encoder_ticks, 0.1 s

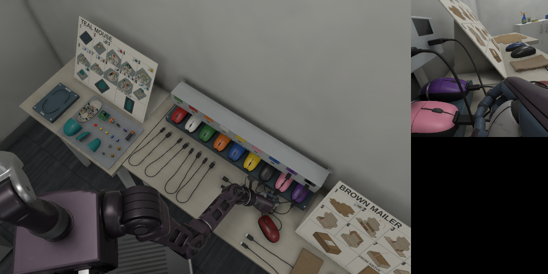R joints -12 13 44 71 -49 -52 154, 164 -617 34, 38 -69 -61, -86 -50 3, 0, tips 12 33 88, 17 40 90, 6 38 54, -8 35 49, -18 34 44. Torso joints 798. Base. Camera -133 -266 1293, 43 -9 -90, -17 -99 2
1910,2200,2553,2857,1491,1458,3800,0,12,33,88,17,40,90,6,38,54,-8,35,49,-18,34,44,798,0,0,2048

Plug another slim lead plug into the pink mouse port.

1914,2204,2553,2850,1490,1460,3801,0,15,35,88,17,37,88,6,38,54,-9,36,49,-17,34,45,798,0,0,2048
